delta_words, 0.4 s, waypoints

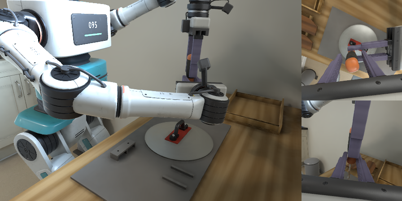R 140 195 657, 0 6 100, 100 0 0, 27. L 141 165 659, -1 100 -1, 0 -1 -100, 60. Base. Camera 416, 1 39 92, 100 -3 0

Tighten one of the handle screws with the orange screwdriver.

R right 0 open 33 L right 0 tipaway 0 close 60 B500500500
